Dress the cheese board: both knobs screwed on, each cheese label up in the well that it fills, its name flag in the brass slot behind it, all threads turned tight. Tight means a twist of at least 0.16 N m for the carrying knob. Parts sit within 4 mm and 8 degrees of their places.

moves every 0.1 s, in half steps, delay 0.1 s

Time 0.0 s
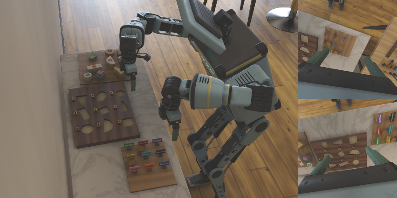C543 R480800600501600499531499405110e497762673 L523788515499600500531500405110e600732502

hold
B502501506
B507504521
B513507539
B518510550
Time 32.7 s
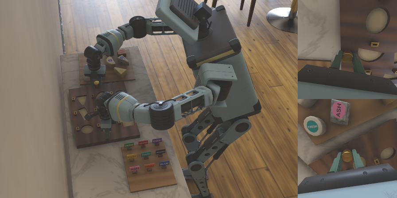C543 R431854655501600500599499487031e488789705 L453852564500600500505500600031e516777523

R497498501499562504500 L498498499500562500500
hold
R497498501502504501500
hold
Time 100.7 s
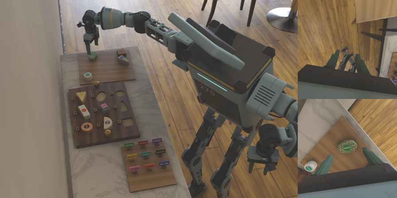C543 R419844728500600500533500594093e493784710 L612819484500600500401500515048e688780492

R496528500
R496534500
R498534499
R498534499
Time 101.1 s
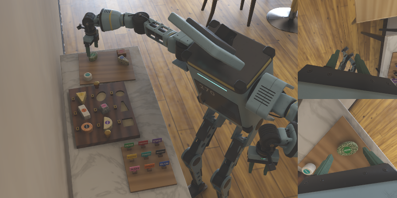C543 R418848728500600500533500594093e492785709 L612819484500600500401500515048e688780492

R500532500
R500528500
R500522500
hold
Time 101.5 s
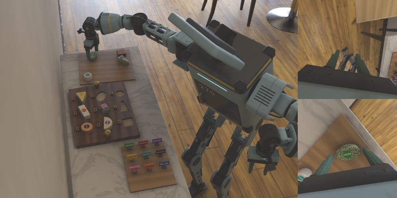C543 R418855728500600500533500594093e491786708 L612819484500600500401500515048e688780492

hold
R500500500
R500500500500502500476
hold
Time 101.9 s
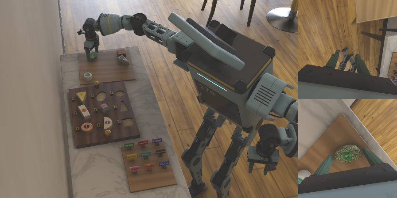C543 R418857728500600500533500594093e490786708 L612819484500600500401500515048e688780492

hold
hold
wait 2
R500460500500500500490
R500422494498498499500
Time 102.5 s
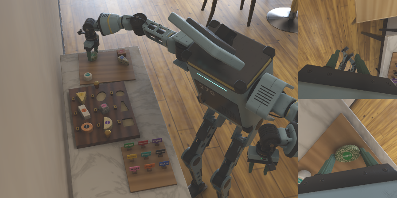C543 R418857728500600500534500594076e490786708 L612819484500600500401500515048e688780492

R509414465498496499500
R519430430500494500500e536496533
R525458402502494501500e533502530
R528486389501492498500e527504519
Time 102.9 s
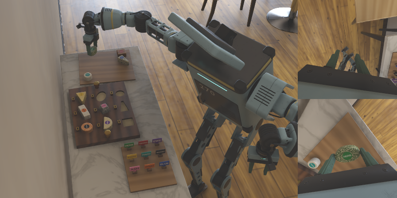C543 R420839718499600500531500595076e498784714 L613819484500600500401500515048e688780492

R531500383499492497500
R529500381498492499500
R529500381498492499500
R530502379498490499500
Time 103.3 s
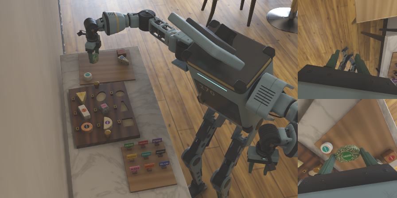C543 R425839696499600500526500597076e500784715 L612819484500600500401500515048e688780492

R530502379500490500500
R529500381501490498500
R529500381499492497500
R529500381498492499500
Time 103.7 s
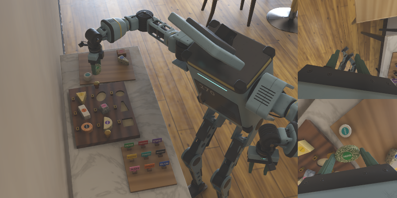C543 R431839671500600501519499598076e496783712 L612819484500600500401500515048e688780492

R531500383500492500500
R528504389500490500500
R522518412
R514528441498496499500
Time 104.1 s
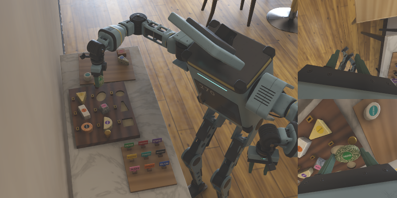C543 R437839646500600501513499599076e487784704 L612819484500600500401500515048e688780492

R507522471
hold
hold
hold
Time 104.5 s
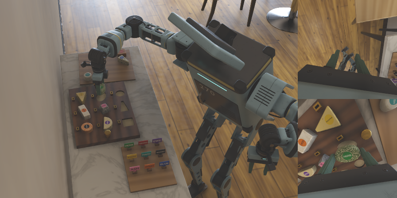C543 R439843637500600500511500599076e483785700 L612819484500600500401500515048e688780492

hold
R498518499
R497538501500498500500
R498542499
R500534500
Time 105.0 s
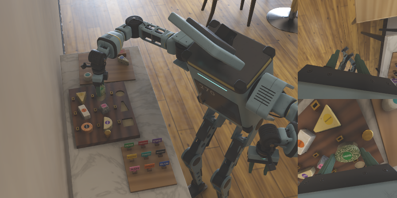C543 R439847637500600500511500599076e483785700 L613819484500600500401500515048e688780492

R500526500
R500522500
R500518500
R500514500
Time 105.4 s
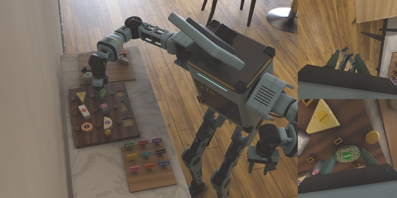C543 R439854637500600500510500599076e483786699 L612819484500600500401500515048e688780492

R500508500
R500502500
hold
hold
R500502500500500500511
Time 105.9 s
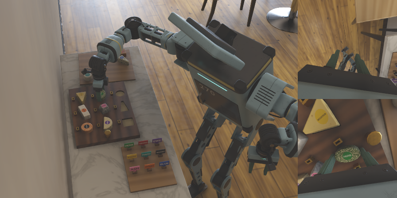C543 R439855637500600500510500599076e483786699 L613819484500600500401500515048e688780492

hold
hold
hold
R500478500
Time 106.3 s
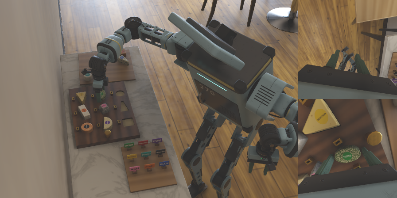C543 R439856637500600500510500599087e482786699 L612819484500600500401500515048e688780492

R500436500
R506424528500510500496
R517448577500526500500
R524476615500538500496
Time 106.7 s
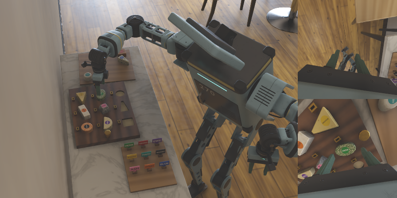C543 R440843645500600500519500598083e488784705 L612819484500600500401500515048e688780492

R525492623500542500500e580490574
R525498623500544500496
R525500623501544498500
R527502624501544498496
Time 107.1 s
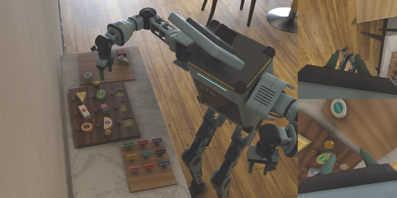C543 R445842668499600500546501589075e501782716 L612819484500600500401500515048e688780492

R527502624500542500500e582494543
R527500624500542500497
R525500623500544500500
R525502623501544498500e563494520
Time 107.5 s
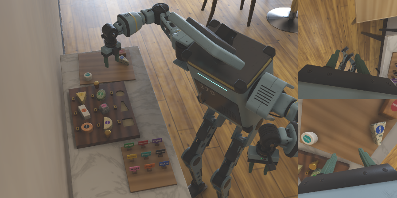C543 R451842694500600499571501570068e519780726 L613819484500600500401500515048e688780492

R526500622501542498500e556498516
R526500622502542501500e549502513
R525500623502542501500
R523504612500538500500
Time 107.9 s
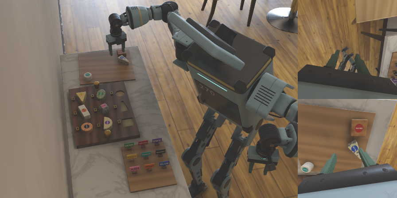C543 R457842721500600500590500544068e532779729 L612819484500600500401500515048e688780492

R519510589500532500500
R512510556502520501500
R505504526502508501500e504506501
hold
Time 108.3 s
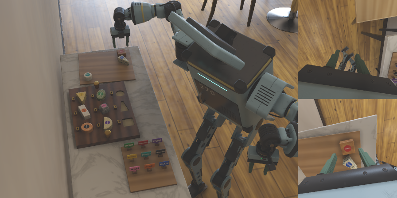C543 R461844737500600500597500525068e536778730 L612819484500600500401500515048e688780492

hold
R499500497501500498500
hold
R500500500
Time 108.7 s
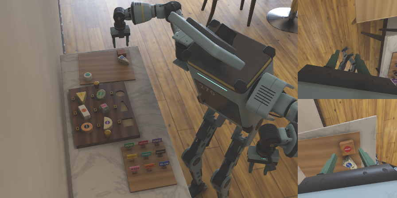C543 R460844737500600500597500525068e536779730 L613819484500600500401500515048e688780492

R500508500
R501522496
R502532494
R501532496
